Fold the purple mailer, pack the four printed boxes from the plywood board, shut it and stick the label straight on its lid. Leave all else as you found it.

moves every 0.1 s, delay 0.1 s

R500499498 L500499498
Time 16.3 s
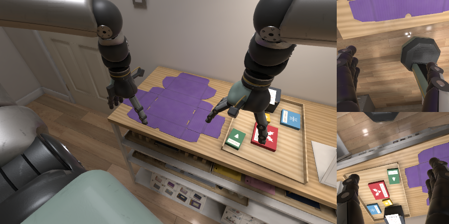C545 R549591328500600501421500562126t500425645i523574647m500574647r477574647e583504261 L465604356499600500579501438126t500576645i523426647m500426647r477426647e404510321 E538545

R500497498 L500497498
R500492499e499494501 L500492499e501493501
R500486499e499487502 L500485499e501486502
R501481498e499482502 L500480498e501481502
R501476498e498479500 L500476498e501478500
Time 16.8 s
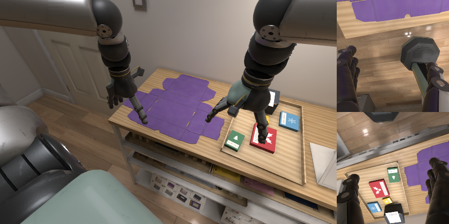C545 R549590328500600501421500562126t500425645i523574647m500574647r477574647e583505261 L465603356499600500579501438126t500576645i523426647m500426647r477426647e404511320 E538545

R500474498e497478500 L500474498e502477499
R500477498e498480501 L500477498e501479501
R500478498e499480501 L500477499e501479501
R500479499e499481501 L500478499e502479501
R500478499e498480501 L501478499e501479501
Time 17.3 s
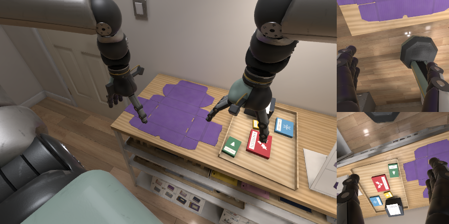C545 R549589328500600501421500562126t500425645i523574647m500574647r477574647e583505260 L465602356499600500579501438126t500576645i523426647m500426647r477426647e404511320 E538545

R500479498e499481502 L501480498e501480502
R500479498e499480502 L500479498e501480502
R500479498e499480501 L500478498e501479501
R500480498e499481501 L500479499e501480501
R500480498e499481502 L500480499e501480501
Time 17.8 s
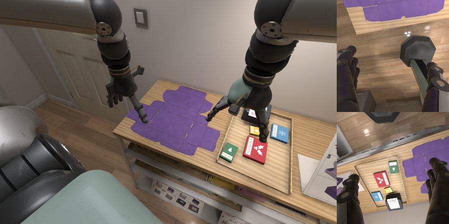C545 R549589328500600501421500562126t500425645i523574647m500574647r477574647e583504260 L465602356499600500579501438126t500576645i523426647m500426647r477426647e404511320 E538545

R500480499e499481502 L500481498e501481502
R500485499e500483503 L500485498e501483504
R501491498e500489503 L500490498e501488503
hold
hold
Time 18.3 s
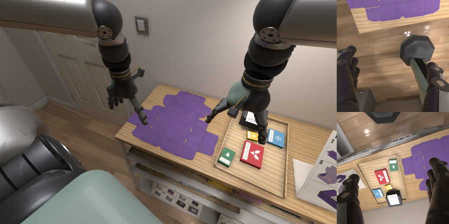C545 R549591328500600500421500562126t500425645i523574647m500574647r477574647e583505261 L465604356499600500579501438126t500576645i523426647m500426647r477426647e404511321 E538545

hold
hold
hold
R518512494501500501500t500503500i500497500m500497500r500497500 Lt500497500i500503500m500503500r500503500
R536526490503501502500t500506500i500494500m500494500r500494500 L500498499t500493500i500507500m500507500r500507500e504493498
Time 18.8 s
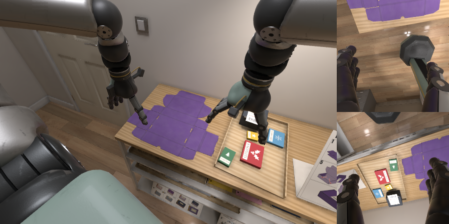C545 R550591328500600501421500561126t500425645i523574647m500574647r477574647e583504260 L465604356499600500579501438126t500576645i523426647m500426647r477426647e404510321 E538545

R544532489503501502500t500509500i500491500m500491500r500491500 Lt500490500i500510500m500510500r500510500e504492498
R544530489503500502500t500510500i500490500m500490500r500490500 L502497498t500489500i500510500m500510500r500510500
R541530488503500502500t500510500i500489500m500489500r500489500 Lt500490500i500510500m500510500r500510500
R539530489502501502500t500508500i500489500m500489500r500489500 L498499498t500492500i500510500m500510500r500510500
R540530489502501502500t500506499i500489499m500489499r500489499 Lt500494500i500511500m500511500r500511500
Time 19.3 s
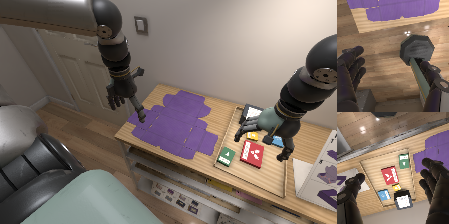C545 R571607323497600506422494562107t500436646i523561647m500561647r477561647e603513253 L465603356499600500579501438106t500563645i523439647m500439647r477439647e404508320 E538545

R541531489503501502500t500506499i500489499m500489499r500489499e526518483 Lt500494500i500511500m500511500r500511500
R542531489503501502500t500506500i500489500m500489500r500489500e523517483 Lt500494500i500511500m500511500r500511500
R542530489503500502500t500508499i500489500m500489500r500489500e521518484 Lt500493500i500511500m500511500r500511500
R543530489503500502500t500509499i500489500m500489500r500489500 Lt500492499i500511500m500511500r500511500
R541530489503501502500t500510500i500488500m500488500r500488500 Lt500491499i500512500m500512500r500512500
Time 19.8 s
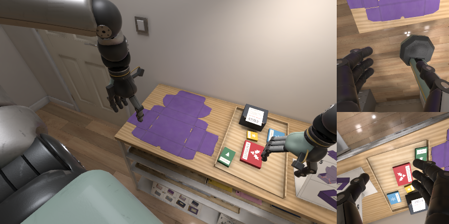C545 R594625319493599510423488563082t500445645i523545647m500545647r477545647e617523244 L465603356499600500579501438082t500555646i523455647m500455647r477455647e404508320 E538545

R541530490503501502500t500510500i500488500m500488500r500488500 Lt500490500i500512500m500512500r500512500
R542530490503501502500t500510500i500488500m500488500r500488500e518529484 Lt500490500i500512500m500512500r500512500
R541530489503501501500t500510500i500494500m500494500r500494500e516528484 Lt500490500i500505500m500505500r500505500
R539529489503501501500t500510500i500495500m500495500r500495500 Lt500490500i500505500m500505500r500505500
R523516494502500501500t500511500i500496500m500496500r500496500 Lt500489500i500504500m500504500r500504500
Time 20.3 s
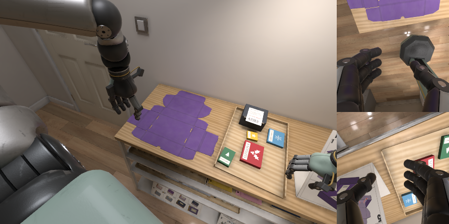C545 R619644313489598515425482563052t500459645i523529647m500529647r477529647e627537235 L465603356499600500579501438053t500541645i523471647m500471647r477471647e404509320 E538545

R508505497t500512500 Lt500489500
Rt500504500 Lt500497499i500503499m500503499r500503499
R499498499t500514496i500492498m500492498r500492498 Lt500486497i500509498m500509498r500509498
Rt500502500i500500501m500500501r500500501 Lt500497500i500501500m500501500r500501500
Rt500502500i500500501m500500501r500500501 Lt500498500
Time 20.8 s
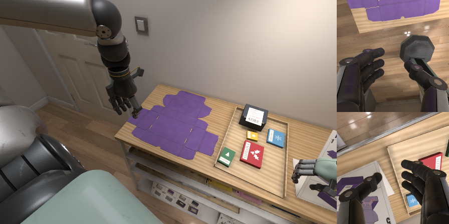C545 R623646313488598516425480563032t500473644i523522646m500522646r477522646e629541233 L465604356499600500579501438033t500528644i523478646m500478646r477478646e404509320 E538545

R500499498t500499502i500503501m500503501r500503501 L501498498t500500501
R500498498t500500501i500502500m500502500r500502500 L500498497i500498500m500498500r500498500
hold
hold
hold
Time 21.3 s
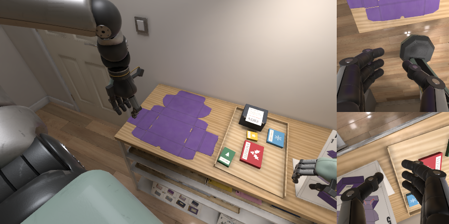C545 R623646312488598517425480563035t500473645i523525647m500525647r477525647e629540233 L465603356499600500579501438034t500527645i523475646m500475646r477475646e404508320 E538545

hold
L501499499500499500500
L500500500500497499500
L500501501499494497500
L500503502498491496500
L500504504498488495500
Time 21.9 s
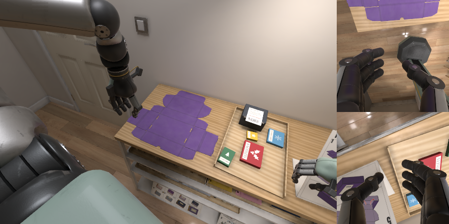C545 R623646312488598517425480563035t500473645i523525647m500525647r477525647e629540233 L465604356501600500582499442034t500527645i523475646m500475646r477475646e402510320 E538545

L500506505497484494500
L501508505496482493500
L503510506494480492500
L504512507493477492500
L506515508491475491500e490531506
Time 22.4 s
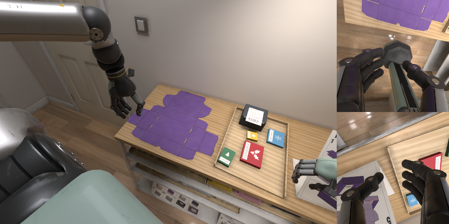C545 R623646312488598517425480563035t500473645i523525647m500525647r477525647e629540233 L466609360517598494595482475034t500527645i523475646m500475646r477475646e397520320 E538545

L509518507489474491500e491537508
L512520506487473491500e493540509
L515523505485472492500e495543510
L520526504483472492500e501545512
L526528503481473493500e505548515
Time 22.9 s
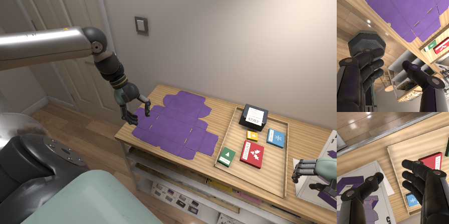C545 R623646312488598517425480563035t500473645i523525647m500525647r477525647e629540233 L473621364538591484589468531034t500527645i523475646m500475646r477475646e392539324 E538545

L532529501479474495500
L537529498477475496500
L542530495475476498500e523547518
L547530492474478500500e529543519
L553527490475480503500e536538521
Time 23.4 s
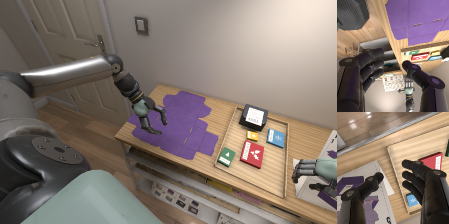C545 R623646312488598516425480563035t500473645i523525647m500525647r477525647e629540233 L494638364556577470560487579034t500527645i523475646m500475646r477475646e399564332 E538545

L556525487475482505500e542534522
L559523483475484507500e548528523
L559521481477486510500e552523521
L558518480479488513500e556518519
L557515479481489515500e560511518
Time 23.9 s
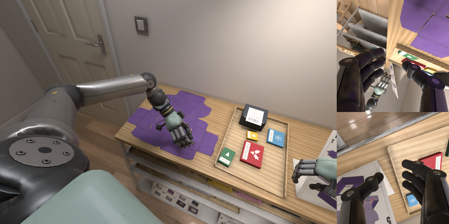C545 R623646312488598516425480563035t500473645i523525647m500525647r477525647e629540232 L525651356558567454531534589034t500527645i523475646m500475646r477475646e422581344 E538545

L556512478484490516500e560504515
L553510479487490517500e560498512
L548507482490490519500e561492509
L543505486493490519500e560487506
L540504489497490519500e558484502
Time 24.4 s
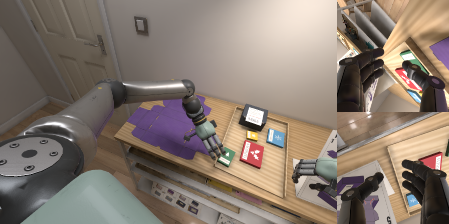C545 R623646312488598517425480563035t500473645i523525647m500525647r477525647e629540232 L554658346546571446498561579034t500527645i523475646m500475646r477475646e454583352 E538545

L536502493500489519500e555481499
L532500498502488519500e553479495
L527498504504488517500e550476493
L525496507506487515500e545476491
L523493510508487513500e541476489
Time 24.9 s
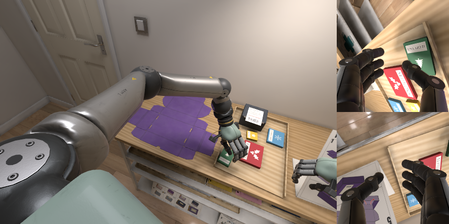C545 R623646312488598517425480563035t500473645i523525647m500525647r477525647e628540232 L572659346530585456461553575034t500527645i523475646m500475646r477475646e482571351 E538545

L520490512509488511500e538478488
L519487513509488510500e536480485
L517487513509488508500e531482485
L515486513509489506500e526483486
L513485513508491504500e522484486
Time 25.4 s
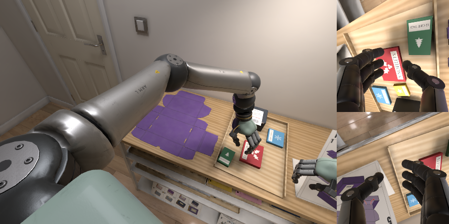C545 R623646312488598517425480563035t500473645i523525647m500525647r477525647e628540232 L583653355521595476435531570034t500527645i523475646m500475646r477475646e500560345 E538545

L510487511507493503500e519488487
L508488509506494502500e516491490
L506490507505495501500e511494490
L504492505504496501500
L501496501
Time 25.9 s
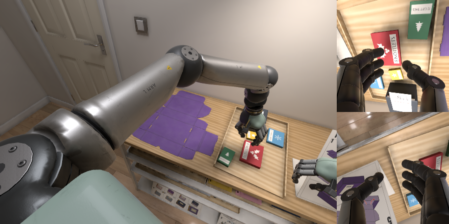C545 R623646312488598517425480563035t500473645i523525647m500525647r477525647e628540232 L588647361518598490426520564034t500527645i523475646m500475646r477475646e508552340 E538545

L499498500
hold
hold
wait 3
L496500499
hold
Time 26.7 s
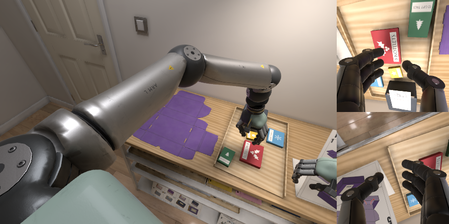C545 R623646312488598517425480563035t500473645i523525647m500525647r477525647e628540232 L589646361518598491425519563034t500527645i523475646m500475646r477475646e509551339 E538545

hold
hold
B501502501
B503509504
R498499500 B505520508
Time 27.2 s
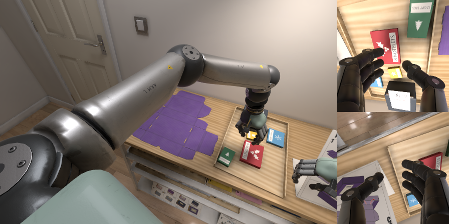C545 R623646312488598517425480563035t500473645i523525647m500525647r477525647e628540233 L588646361518598491425519563034t500527645i523475646m500475646r477475646e508551340 E538545

B508531512
B511540515
B513547519
B514553521
B516558523
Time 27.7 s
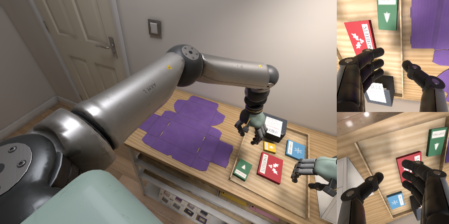C545 R622646313488598517425480563035t500473645i523525647m500525647r477525647e628540233 L588647362518598491425520563034t500527645i523475646m500475646r477475646e508551340 E538545

B517562525
B516564526
B516564526
B516562525
B516558523
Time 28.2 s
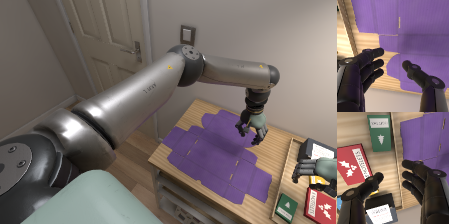C545 R623646312488598516425480563035t500473645i523525647m500525647r477525647e628540232 L588647361518598491425520563034t500527645i523475646m500475646r477475646e508551340 E538545

B514553521
B512545518
B510537515
B508528511
B505518508
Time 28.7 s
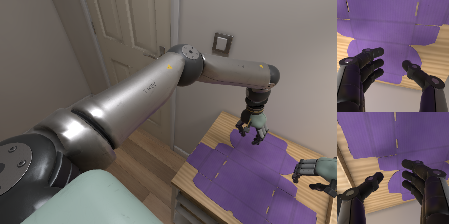C545 R623646311488598516425481563035t500473645i523525647m500525647r477525647e629540231 L589646360518598491425520563034t500527645i523475646m500475646r477475646e509551339 E538545

B502508503
hold
hold
hold
hold
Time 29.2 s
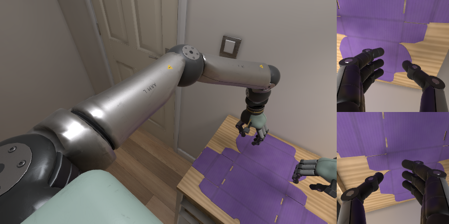C545 R623646312488598517425480563035t500473645i523525647m500525647r477525647e628540232 L588646361518598491425520563034t500527645i523475646m500475646r477475646e508551340 E538545

hold
hold
hold
hold
E499500
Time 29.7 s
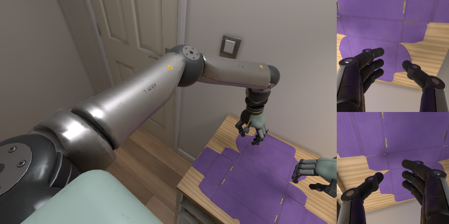C545 R623646312488598517425480563035t500473645i523525647m500525647r477525647e628540232 L588646361518598491425520563034t500527645i523475646m500475646r477475646e509551340 E538545

E486503
E459509
E426515
E399521
E387523
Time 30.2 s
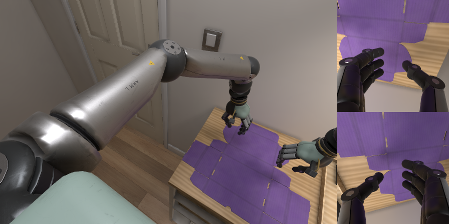C546 R610645329486598515417480552035t500473645i523525647m500525647r477525647e627539251 L569646372519598494417520552034t500527645i523475646m500475646r477475646e493551340 E530546

E395522
E420517
hold
hold
hold
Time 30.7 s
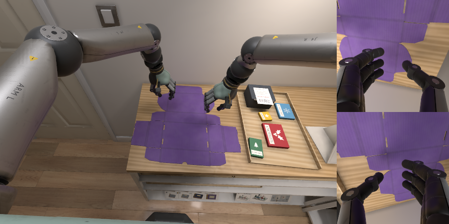C553 R549643370481598506402480505035t500473645i523525647m500525647r477525647e602537310 L492644388520598504402520506034t500527645i523475646m500475646r477475646e441549323 E501552

hold
hold
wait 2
R498511514e487515509 L499511499
R498524529e475530516 L498523499
R497530535 L498529500
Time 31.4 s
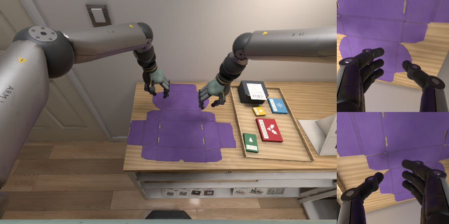C553 R546645374480598506402480503035t500473645i523525647m500525647r477525647e598540314 L488645389520598504402519503034t500527645i523475646m500475646r477475646e440550323 E500553

R497527533 L498525501
R498515519 L499514498
L499503497
hold
hold
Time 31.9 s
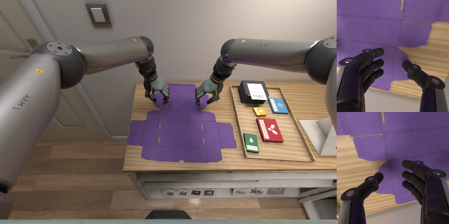C553 R545656386480598505402480503035t500473645i523525647m500525647r477525647e586550318 L488656388520598504402520503034t500527645i523475646m500475646r477475646e442556321 E500553

hold
R499500500
L498500499
L498500499
hold
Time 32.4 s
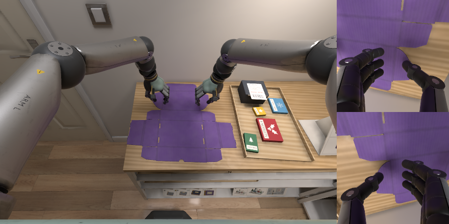C553 R545656387480598506402480503035t500473645i523525647m500525647r477525647e586550319 L488656389520598504402519503034t500527645i523475646m500475646r477475646e442557322 E500553

hold
hold
R501512501 L500512500
R501524503 L500525502
R501528503 L500530502
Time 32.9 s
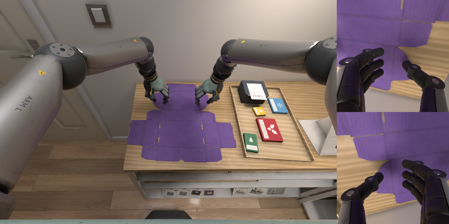C553 R545658388480598506402480503035t500473645i523525647m500525647r477525647e585552320 L488658390520598504402519503034t500527645i523475646m500475646r477475646e444558322 E500553

R500524503 L500526502
R499520499 L501522499
R497513497 L502515497
R494507496 L504508495
R492503495 L507505492
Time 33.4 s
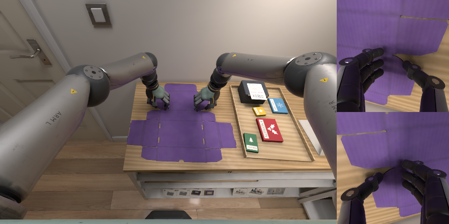C553 R545671388480598505402480503035t500473645i523525647m500525647r477525647e580561320 L489672391519598504402519503033t500526645i523475646m500475646r477475646e454570319 E500553

R490502494 L510505491
R489502494 L511505491
L509505492
R496502497
Rt500501500
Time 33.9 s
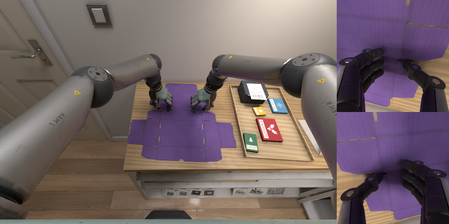C553 R541671388481598506402481503035t500473645i523525647m500525647r477525647e579562321 L492672390518598505402518503034t500527644i523475646m500475646r477475646e456570320 E500553

Lt500499501
R496502497 L501505494
R489502495 L493505492
R480502493t500502500 L484504490500499498500t500499501
R475502492 L478503490
